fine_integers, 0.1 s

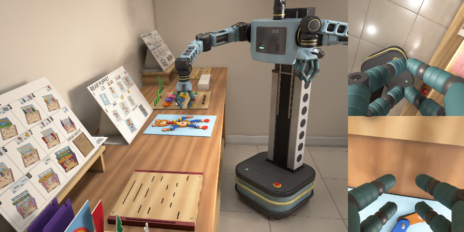R 603 -161 829, 2 3 -100, -78 63 0, 21, tips 19 -19 131, 19 18 131, -19 18 131, -19 -19 131. L 338 352 1006, 0 0 -100, 91 -41 0, 0, tips 19 7 130, 19 -7 131, -19 -8 130, -19 5 130. Base. Camera 1472 1011 1343, -52 -77 -37, -81 58 -7
60276,-16123,82881,-13397,28081,213,2071,1855,-1877,13128,1857,1815,13093,-1857,1836,13108,-1857,-1865,13110,33758,35222,100600,-26328,-17125,13,0,1860,653,13010,1857,-650,13055,-1857,-823,13030,-1857,495,13007,0,0,0

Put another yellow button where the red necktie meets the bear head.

60341,-16103,82825,-13400,28091,200,2051,1855,-1846,13139,1857,1790,13130,-1857,1820,13136,-1857,-1829,13113,33867,35209,100559,-26336,-17113,19,0,1860,458,12959,1857,-320,12900,-1857,-485,12937,-1857,154,12940,-1416,-1238,-15
